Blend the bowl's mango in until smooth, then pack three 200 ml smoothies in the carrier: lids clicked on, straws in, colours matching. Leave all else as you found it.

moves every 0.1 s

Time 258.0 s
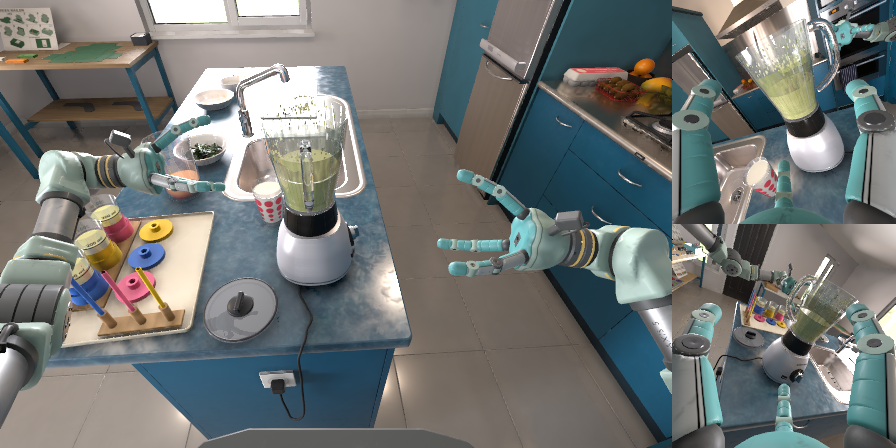C543 R546588336402500522522503598142t500418646i571541647m429541646e619613259 L438585379598503519519489402142t500582647i571459646m429459647e399593300 E500543

R519502443504498500500
R514501458e510500462
R508500475e503502479
hold
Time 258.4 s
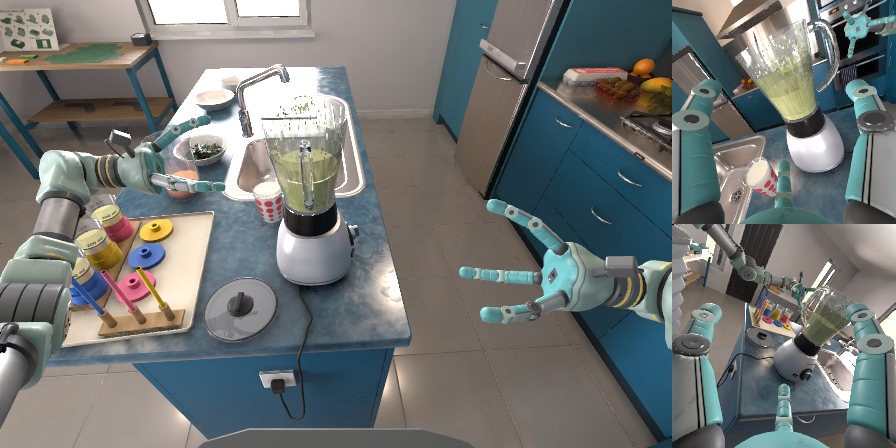C543 R551589322402500520520500598142t500418646i571541647m429541646e624613245 L438585379598503519519489402142t500582647i571459646m429459647e399593301 E500543

R501499495
hold
hold
hold
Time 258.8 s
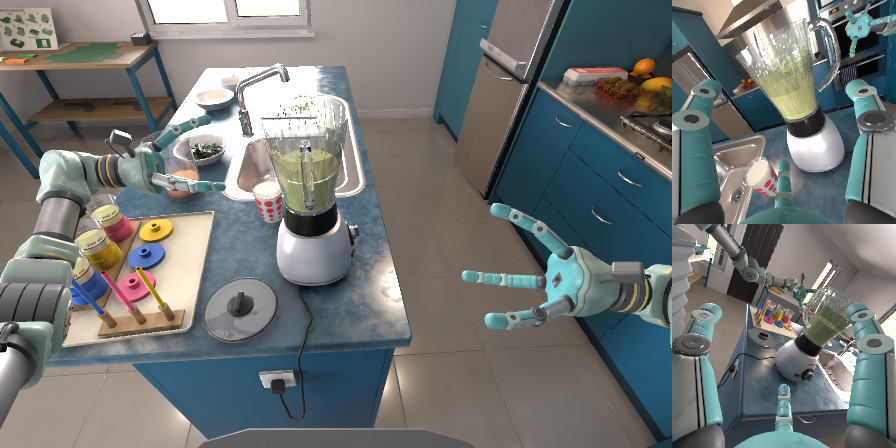C543 R552589320402500520520500598142t500418646i571541647m429541646e624613243 L439585379598503519519489402142t500582647i571459646m429459647e399593300 E500543

hold
hold
L499499498
R499499499 L498499499
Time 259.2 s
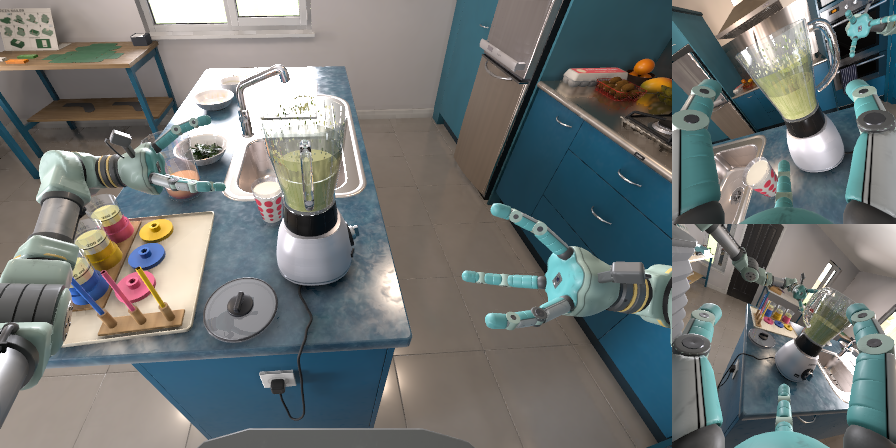C543 R552589320402500520520500598142t500418646i571541647m429541646e624613244 L438585379598503519519489402142t500582647i571459646m429459647e399593300 E500543

hold
hold
hold
hold
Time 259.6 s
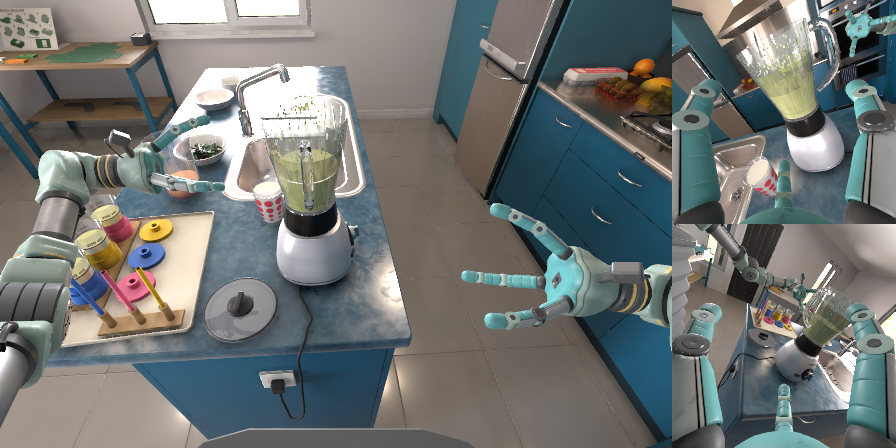C543 R552589320402500520520500598142t500418646i571541647m429541646e624613244 L438585379598503519519489402142t500582647i571459646m429459647e399593300 E500543

L501500496503502503500t500492500i492504500m507504500
L501502494506505507500t500488500i489506500m511506500
L503506489513511514500t500489500i490506500
L505510485519516521500t500491500i490506500m509505500
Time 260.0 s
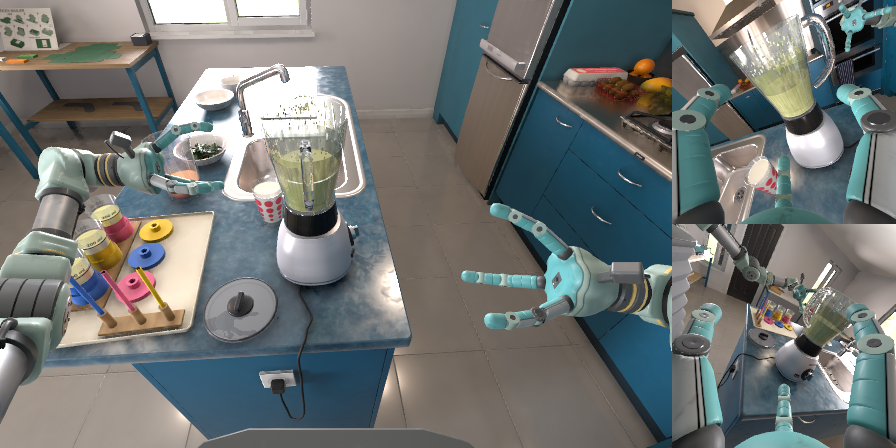C543 R552589320402500520520500598142t500418646i571541647m429541646e624613244 L438587378599508515515495401125t500571647i561465647m439465647e399591302 E500543

L506513481524521526500t500494500i490506500m510505500
L507514479527523529500t500495500i490506500m510506500
L507515477528524531500t500495500i490506500m509505500
L508515477528524531500t500494500i490506500m509506500
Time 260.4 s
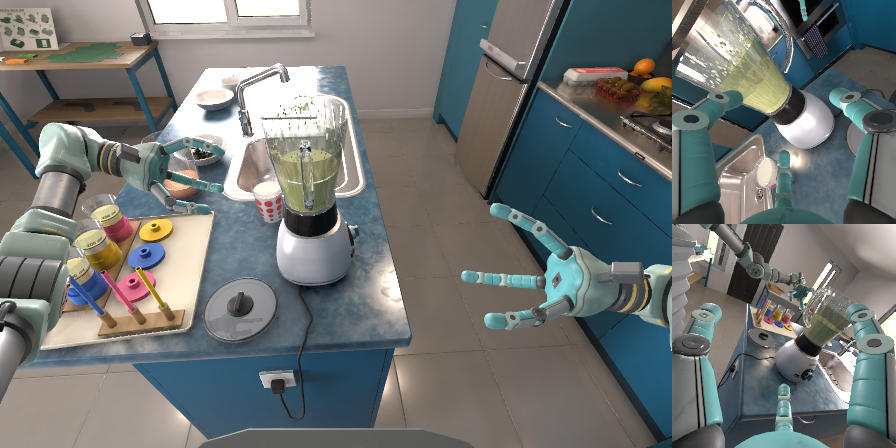C543 R552589320402500520520500598142t500418646i571541647m429541646e624613243 L440592372594534499491522403104t500564647i550471647m449471647e400585305 E500543

L507516476528524532500t500492500i490506500m510506500
L508516476528524531500t500492500i490506500m510506500
L508516476528525532500t500491500i490506500m510506500e495502495
L508516476528525531500t500491500i489506500m510506500e491501494
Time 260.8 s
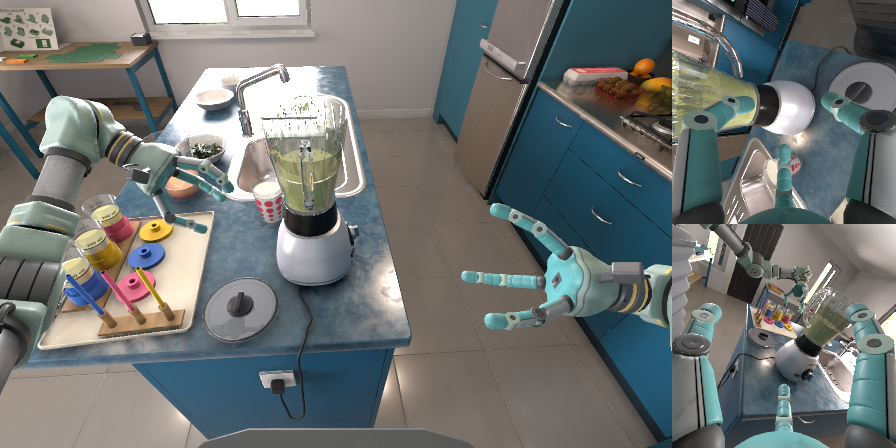C543 R552589320402500520520500598142t500418646i571541647m429541646e624613244 L442598365576565492457540419080t500554647i538478647m460477647e399585304 E500543

L509516476528525531500t500492500i489506500m511506500e490502492
L509517475528525531500t500489500i489506500m511506500e488502491
L509517474528525531500t500488500i491505500m511506500
L509518474528525531500t500488500i495503500m505503500
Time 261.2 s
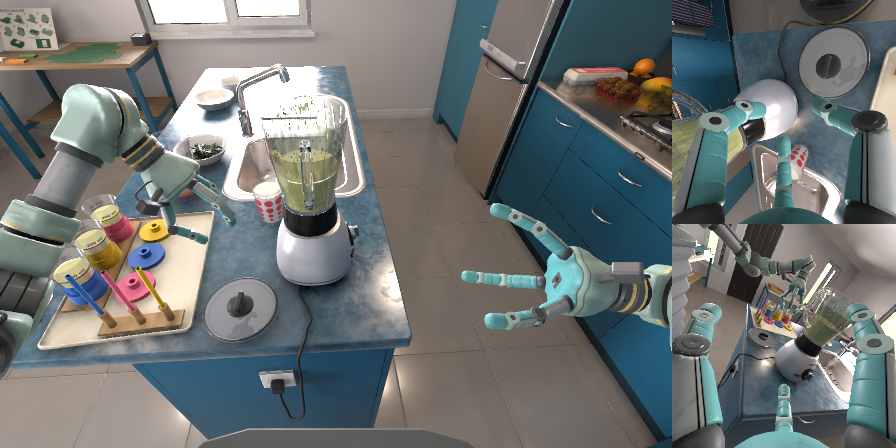C543 R552589320402500520520500598142t500418646i571541647m429541646e624613244 L444604358548587498426540447053t500541647i526485647m473484647e395586301 E500543

L509518474528524531500t500487500i496502500m505503500e495511491
L510518475529524531500t500496499i498501499m503501499e495511491
L509519475528524530500t500489496i485509493m516509493
L509522475527523529500t500496500i499500500m501501500e496513490
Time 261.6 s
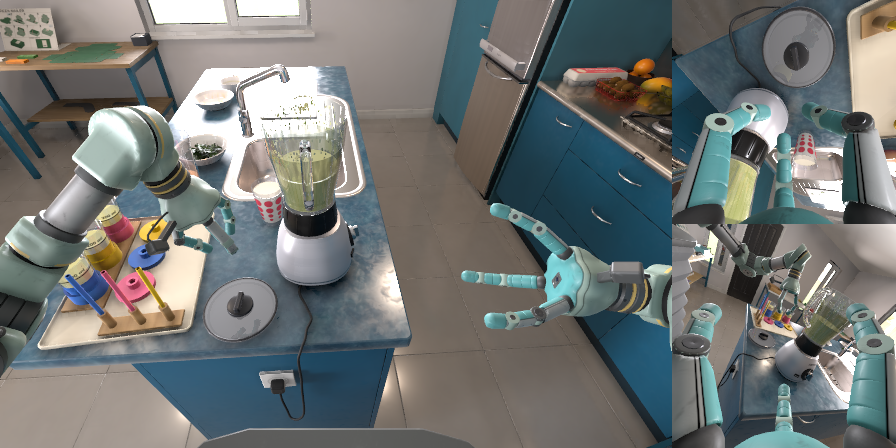C543 R552589320402500520520500598142t500418646i571541647m429541646e624613244 L446610352519597518405523478036t500531646i520488645m479488646e393589298 E500543

L507532478522520524500t500492498i492505497m509505497
L506544483517515519500t500483493i483510490m517510490
L503558489511510512500t500499500i501499500m499500500
L502566494t500505503i510494504m490494504e521565466
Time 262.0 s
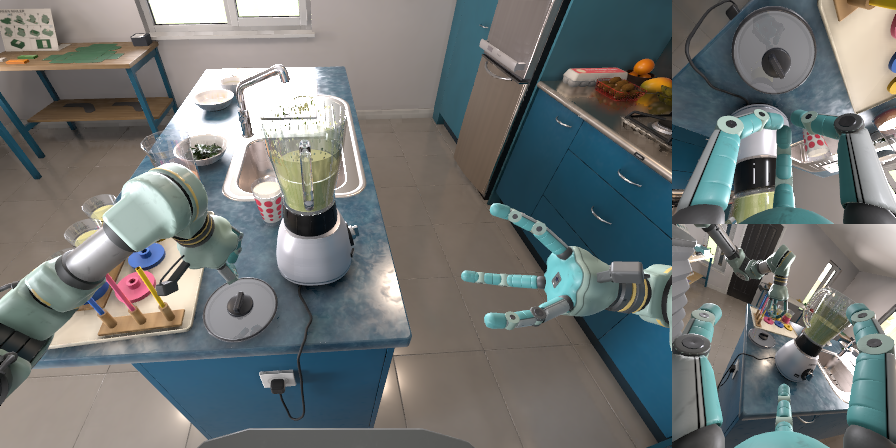C543 R552589320402500520520500598142t500418646i571541647m429541646e623613244 L448622347502593536400502499006t500516642i507496639m493496640e393599293 E500543

L500559496t500510505m485491507e521557467
L499546498e517543473
L498527498e511524483
hold
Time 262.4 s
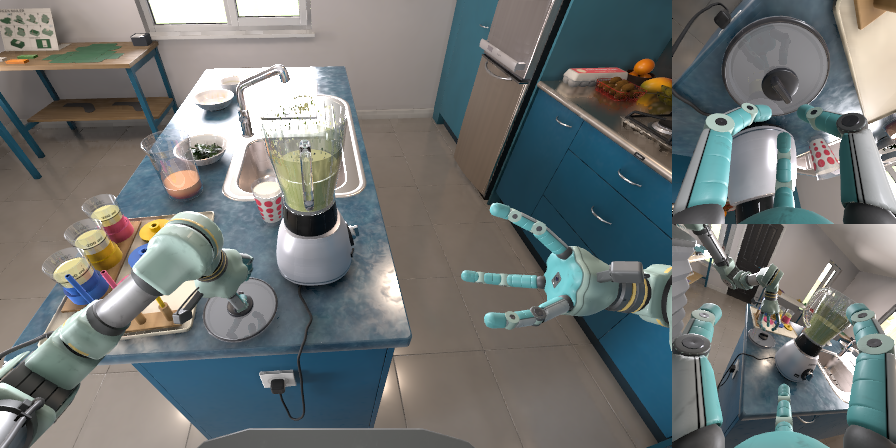C543 R552589320402500520520500598142t500418646i571541647m429541646e624613244 L448638347501593538400500501035t500526646i522487646m478487646e399614284 E500543

hold
hold
hold
hold
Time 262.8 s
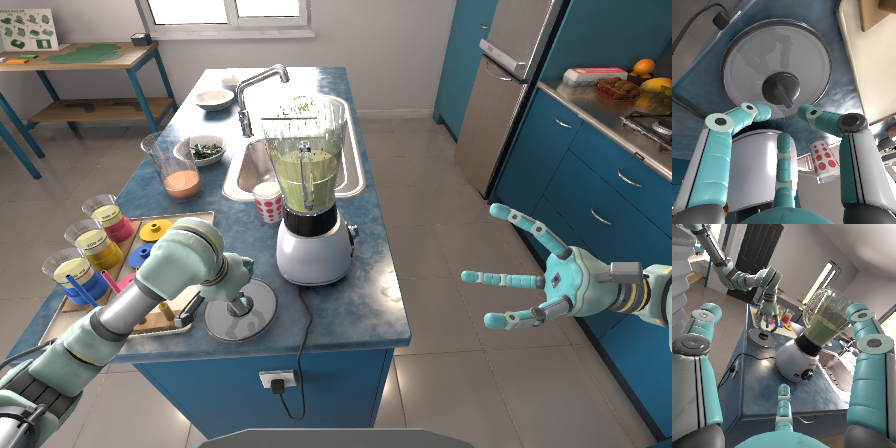C543 R552589321402500520520500598142t500418646i571541647m429541646e623613244 L448640347500593538400500501036t500526647i522487646m478487646e399615283 E500543

L500499499
L500500499
L500503499
L499507499
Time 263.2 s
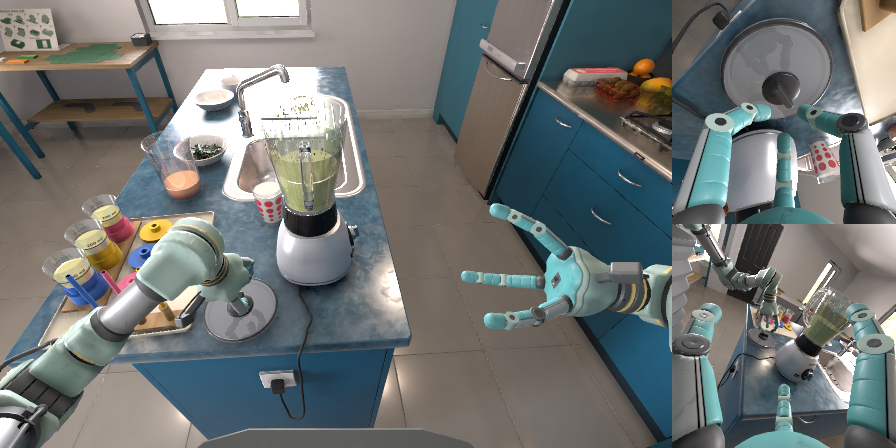C543 R552589320402500520520500598142t500418646i571541647m429541646e623613244 L448640347500593538400500501036t500526647i522487646m478487646e399615283 E500543

L499515499
L499521499
L499522499
L499520499
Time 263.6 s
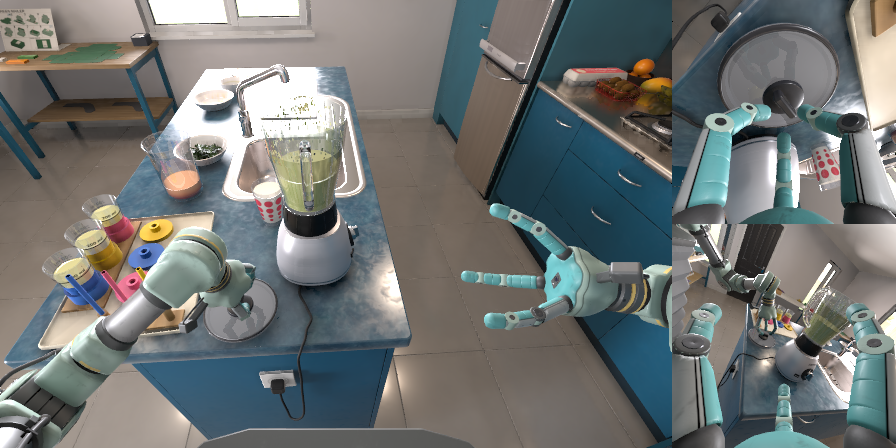C543 R552589320402500520520500598142t500418646i571541647m429541646e623613244 L448646347500593538400500501036t500526647i522487646m478487646e400618280 E500543

L499514499500500500500
L499510498
hold
Li503499502
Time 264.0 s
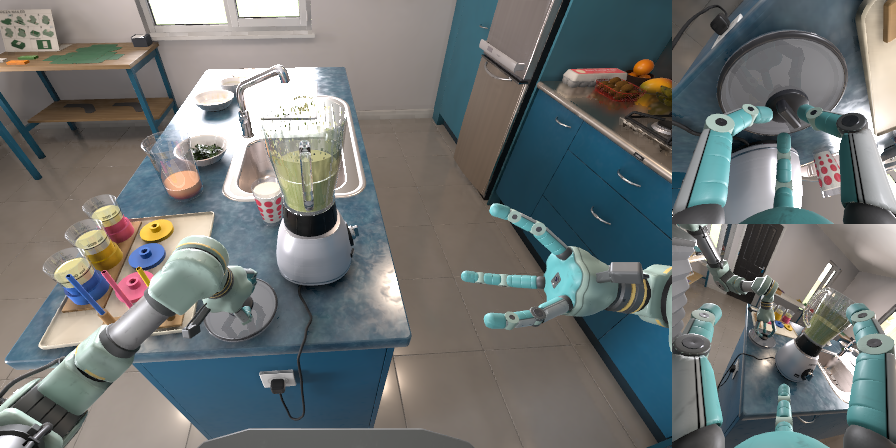C543 R552589321402499520520500598142t500418646i571541647m429541646e623613245 L448649347501593537400500501033t500526647i519488644m478487646e401620279 E500543

R498499500
L498503501i506498504
hold
Li507498504
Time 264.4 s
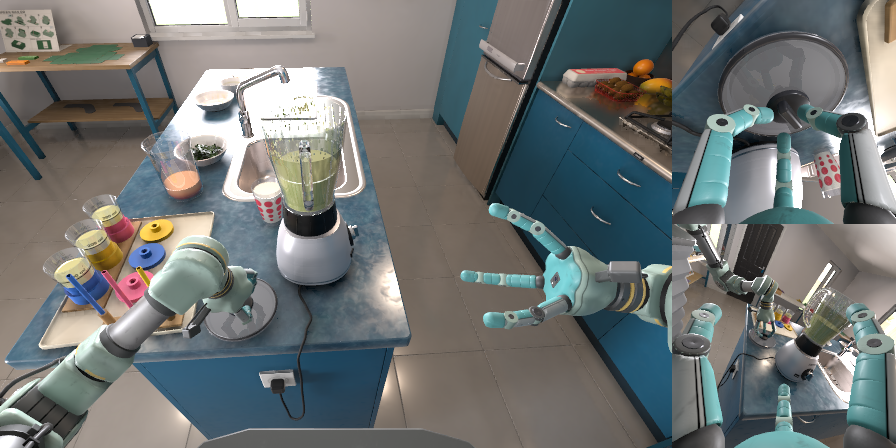C543 R551589321402500520520500598142t500418646i571541647m429541646e623613245 L448649347501593537400500501033t500526647i519488644m478487646e401620279 E500543

Lt500499500
Lt500495500i501501503m504502500
Li500501502
L498503500t500495500i500501502m504502500
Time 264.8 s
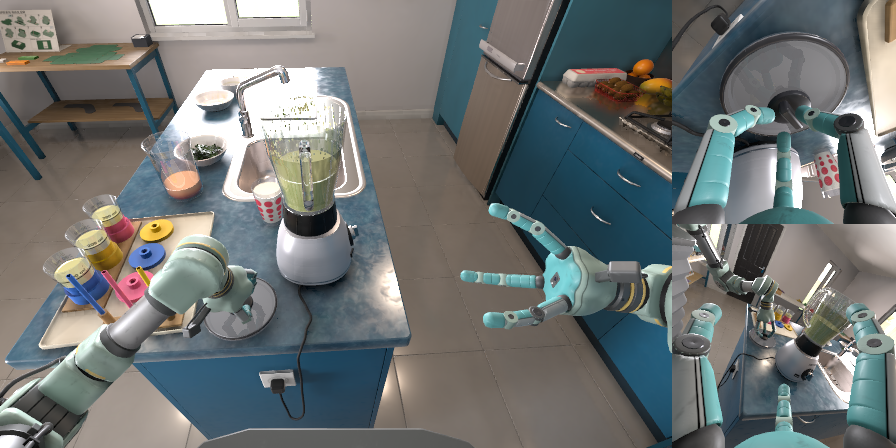C543 R551589321402499520520500598142t500418646i571541647m429541646e623613245 L448649347501593537400500501028t500523647i517490645m480488647e401620279 E500543

Lt500500499i500501502m504503500
Lt500501500i500501502m504503500
Lm504503500
Li500501502m504502500
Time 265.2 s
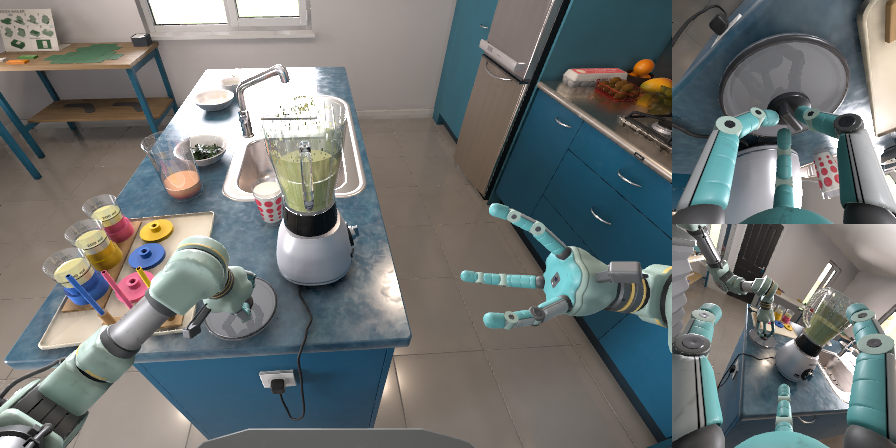C543 R551589321402500520520500598142t500418646i571541647m429541646e623613244 L448650347501593537400500501021t500523647i512492644m484491647e401620278 E500543

Lm504502500
Li500501502m505502500
Li500501502m505503500
Li499501502m505503500
